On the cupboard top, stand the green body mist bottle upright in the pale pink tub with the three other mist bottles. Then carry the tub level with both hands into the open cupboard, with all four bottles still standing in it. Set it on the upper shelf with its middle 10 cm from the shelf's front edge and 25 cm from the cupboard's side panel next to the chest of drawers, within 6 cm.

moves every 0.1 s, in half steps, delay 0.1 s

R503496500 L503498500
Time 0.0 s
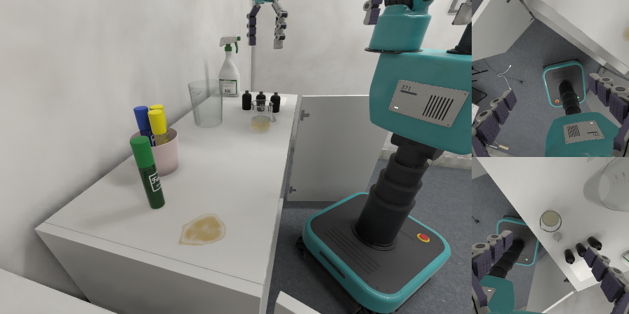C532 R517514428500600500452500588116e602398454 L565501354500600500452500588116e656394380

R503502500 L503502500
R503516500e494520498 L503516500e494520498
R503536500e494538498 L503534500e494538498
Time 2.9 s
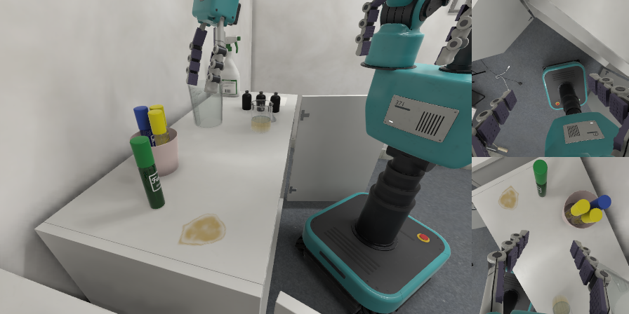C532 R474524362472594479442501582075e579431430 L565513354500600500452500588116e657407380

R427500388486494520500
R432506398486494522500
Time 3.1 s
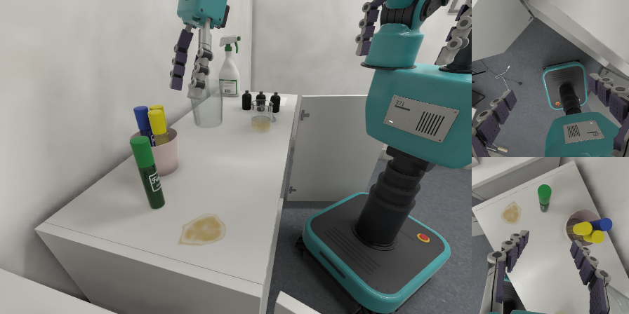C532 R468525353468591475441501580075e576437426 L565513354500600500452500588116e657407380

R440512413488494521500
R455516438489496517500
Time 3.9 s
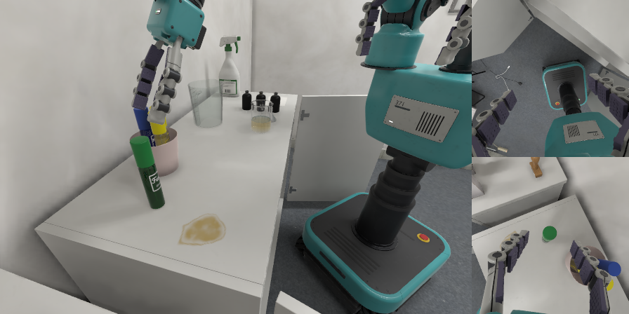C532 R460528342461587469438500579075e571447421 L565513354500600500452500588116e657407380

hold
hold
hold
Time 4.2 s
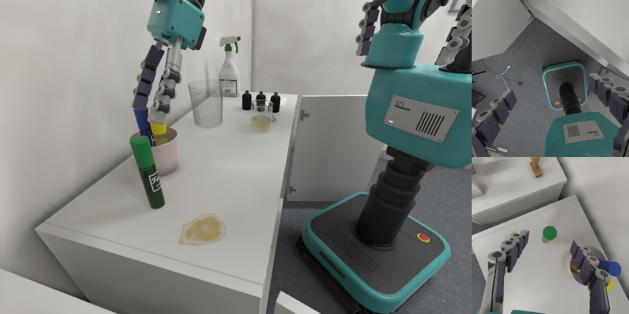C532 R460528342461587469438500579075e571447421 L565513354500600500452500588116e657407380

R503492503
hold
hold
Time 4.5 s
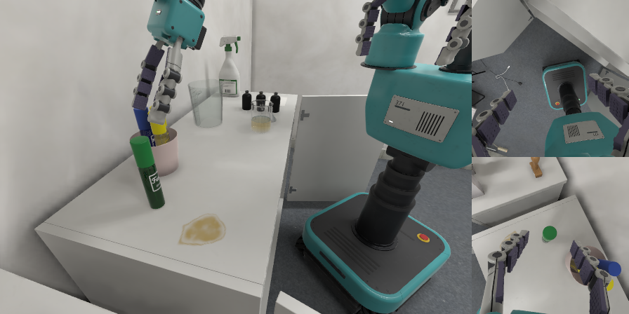C532 R461528342461587469438500579075e571447421 L565513354500600500452500588116e657407380

hold
hold
R498506496
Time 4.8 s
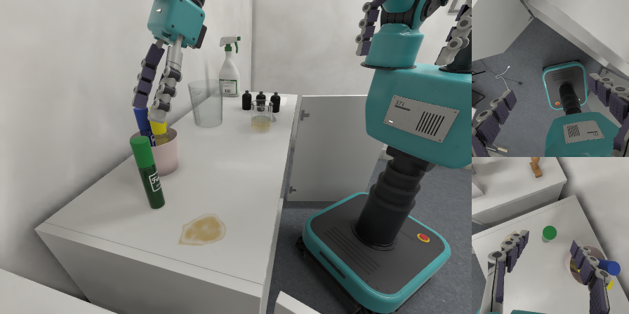C532 R461528342461587469438500579075e571447421 L565513354500600500452500588116e657407380

R492518491
R484538484
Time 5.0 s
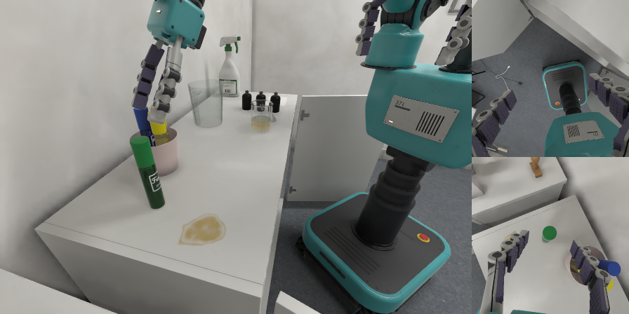C532 R460529341461587469438500579075e570448420 L565513354500600500452500588116e657407380

R477552481
R477554481
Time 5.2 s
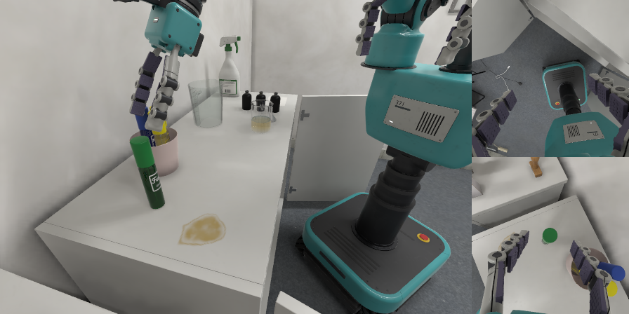C532 R458533340461587469438500579075e568453419 L565513354500600500452500588116e657407380

R479546485
R486532488
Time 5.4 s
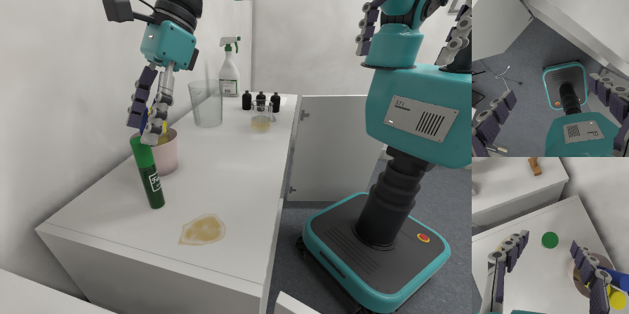C532 R456538338461587469438500579075e567458417 L565513354500600500452500588116e657407380

R491522492
R495512496
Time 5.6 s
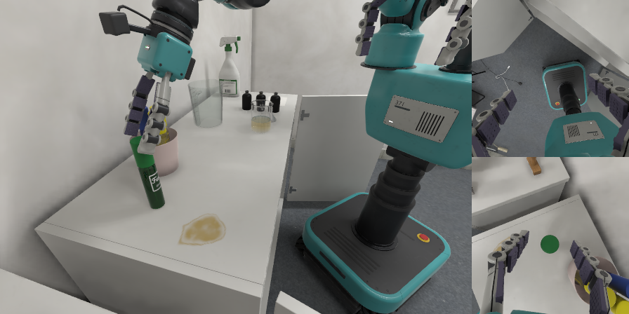C532 R455540337461587469438500579075e566461417 L565513354500600500452500588116e657407380

hold
hold
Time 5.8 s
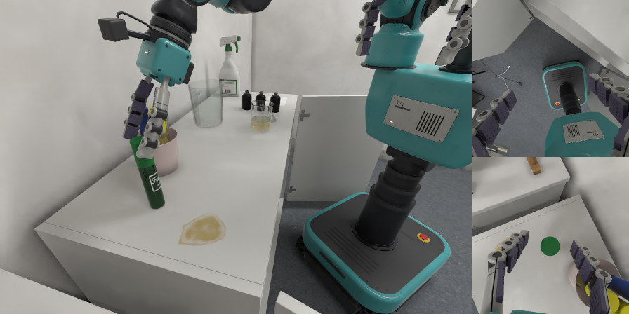C532 R455541337461587469438500579075e565462416 L565513354500600500452500588116e657407380

R502496501500500500460
R502496501500500500460
R502496501500500500460
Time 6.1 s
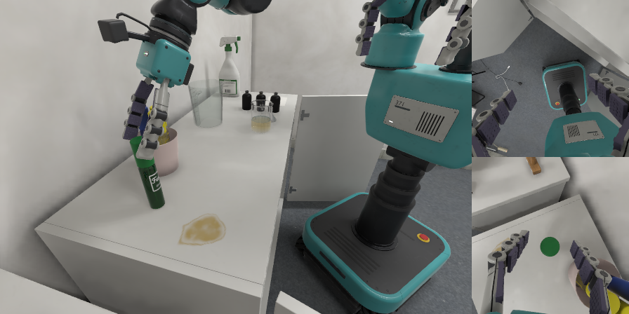C532 R455541337461587469438500579075e565462416 L565513354500600500452500588116e657407380

R502496501500500500460
R502496501499500502460
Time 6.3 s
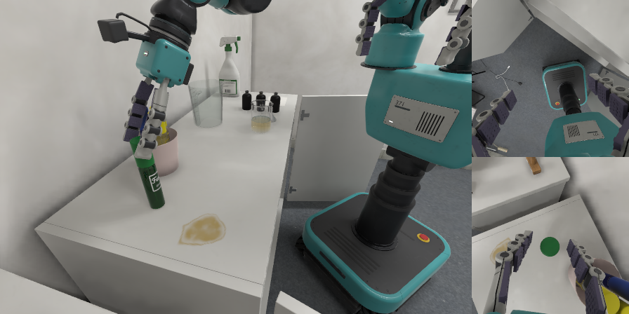C532 R455541337461587469438500579034e565462416 L565513354500600500452500588116e657407380

R503496500499500502466
hold
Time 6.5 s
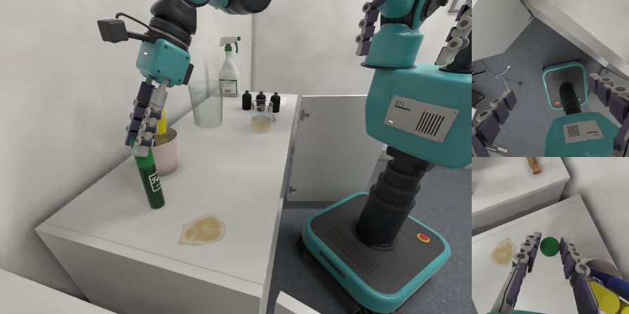C532 R455541337461587469438500579031e565462417 L565513354500600500452500588116e657407380

hold
hold
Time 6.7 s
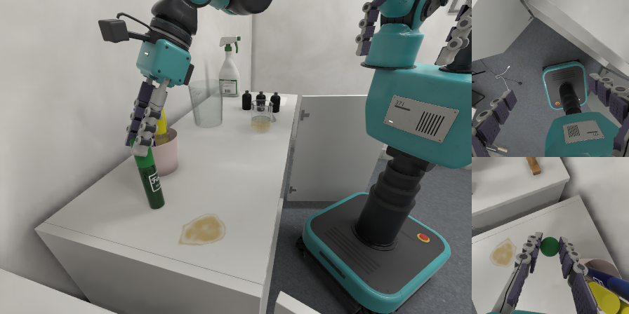C532 R455541337460586469438500579030e565462417 L565513354500600500452500588116e657407380

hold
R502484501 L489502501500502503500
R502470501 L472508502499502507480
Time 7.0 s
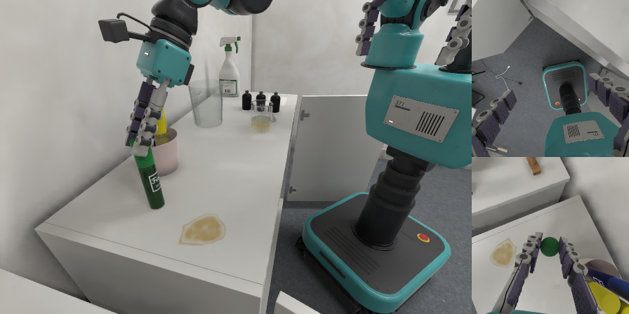C532 R455541337460586469438500579030e565462416 L564514354500600500452500588116e656407380

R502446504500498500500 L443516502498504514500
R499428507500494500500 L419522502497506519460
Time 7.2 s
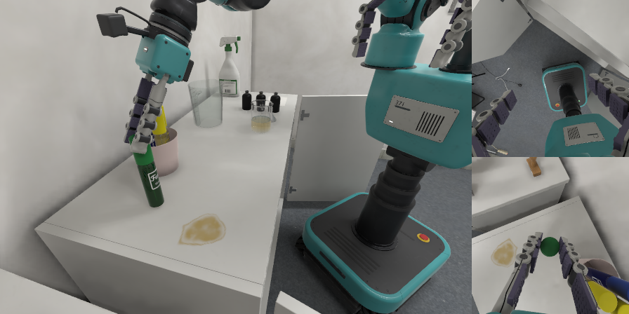C532 R455538337461586469438500579031e566460417 L561515354497600500453499588116e654407380

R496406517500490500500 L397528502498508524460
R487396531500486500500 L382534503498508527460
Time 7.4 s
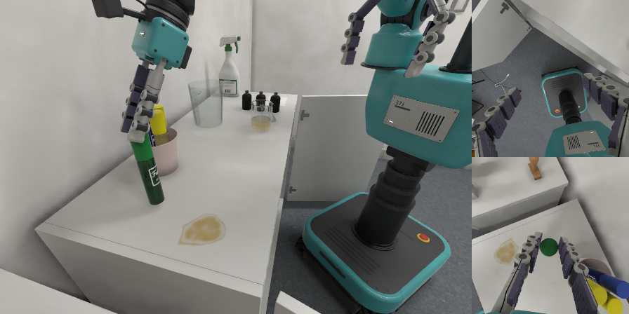C532 R454529338462587468436500577030e566458418 L550518354489599499455496589066e649409379

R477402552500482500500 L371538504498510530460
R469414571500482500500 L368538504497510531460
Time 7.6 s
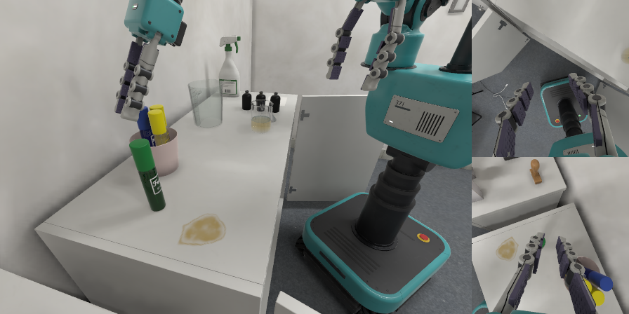C532 R452521342464587466432500573000e566455420 L540522354482598499458493591042e643411378

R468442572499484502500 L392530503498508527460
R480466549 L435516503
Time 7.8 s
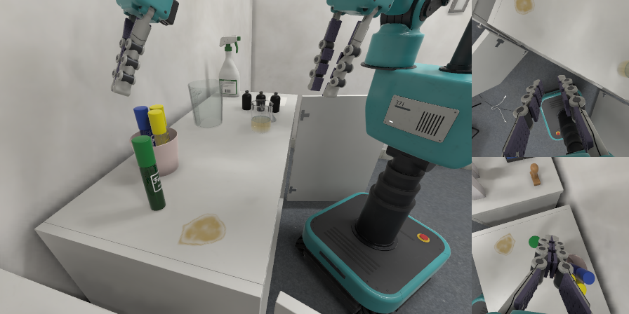C532 R449516349465587464429500570000e565453424 L530525354474597499461491592013e637414377

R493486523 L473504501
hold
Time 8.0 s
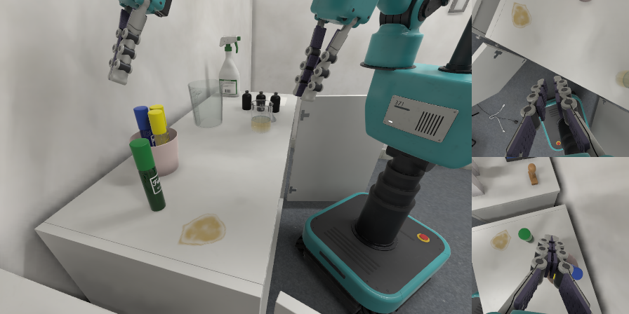C532 R448516350465586463428500569000e564452426 L528525354473596499461490592013e635415376

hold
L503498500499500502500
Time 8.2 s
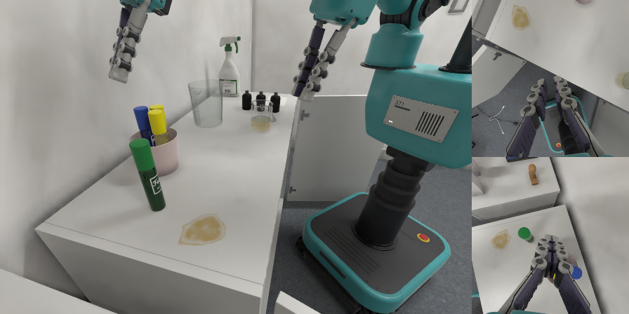C532 R449515350465586464428500569000e565452426 L528525354472596499461490592013e635415376

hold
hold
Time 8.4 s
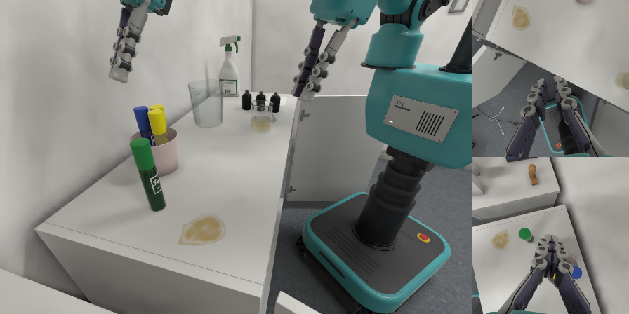C532 R448515350465586464428500569000e565452426 L528525354472596499461490592013e635415376

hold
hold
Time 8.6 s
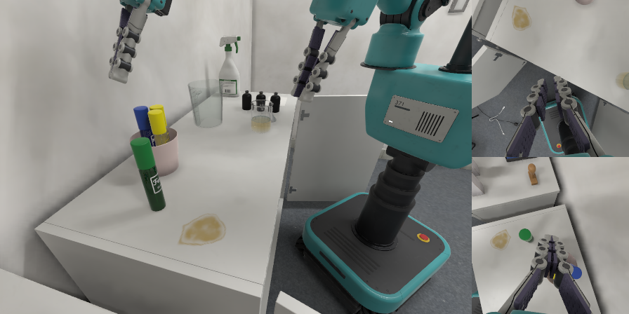C532 R448515350465586464428500569000e565452426 L528525354472596498461490592013e635415376

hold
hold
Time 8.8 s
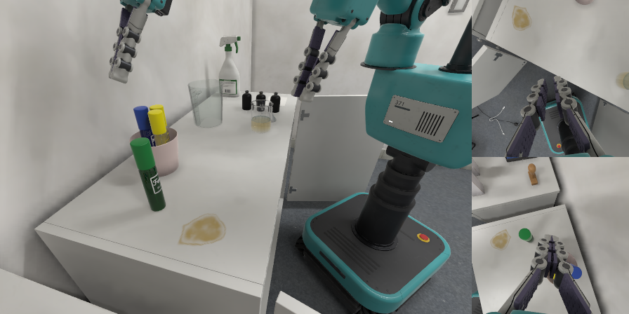C532 R448515350465586464428500569000e565452426 L528525354472596498461490592013e635415376

hold
R512504495500502500511
R524512487500506500540
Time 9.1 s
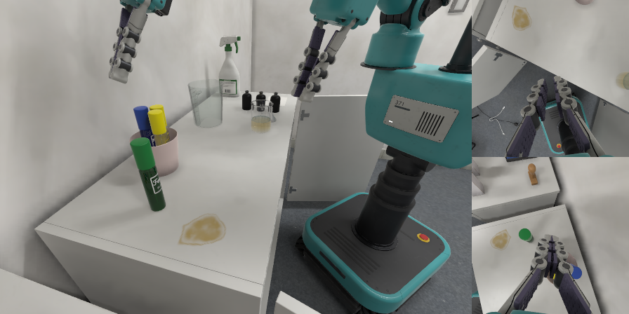C532 R449516350465586464428500570006e565452426 L528525354472596498461490592013e635415376

R546524473500512500540
R565534463500516500540
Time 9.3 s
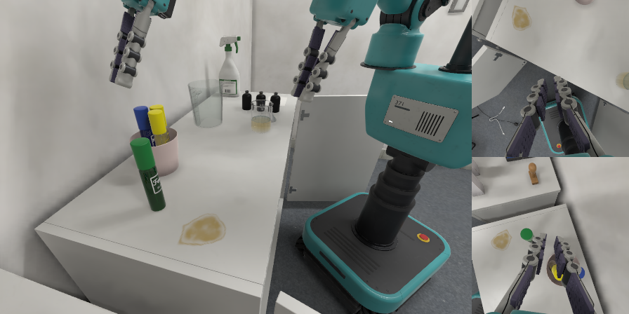C532 R451518348464586464430500571040e566450425 L528525354472596498461490592013e635415376

R570544457500518500535
R562550458501516498500
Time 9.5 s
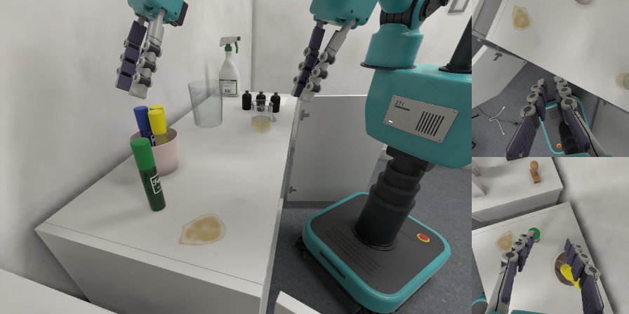C532 R457521345462586466434500575074e570446423 L528525354472596498461490592013e635415376

R540544465501512498500
R519536477501508498500
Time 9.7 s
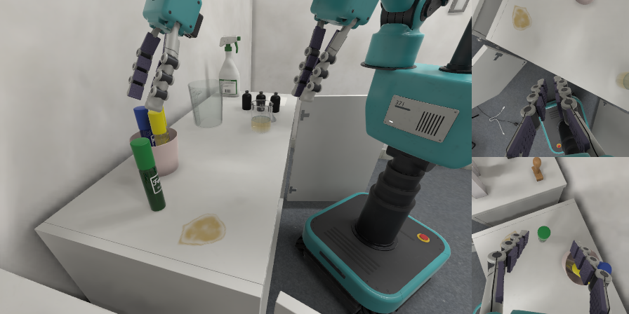C532 R461526342461586468437500577075e572446421 L528525354472596498461490592013e635415376

R505520488
hold
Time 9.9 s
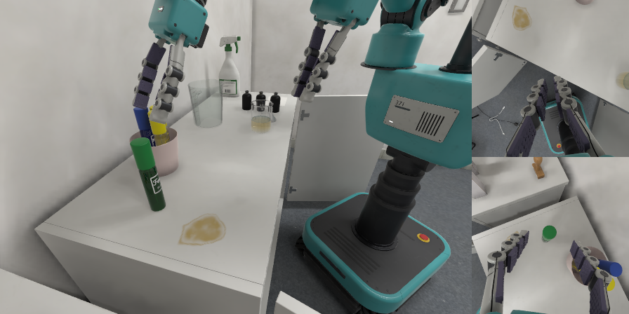C532 R462528340461587469438500579075e571447420 L528525354472596498461490592013e635415376

hold
hold
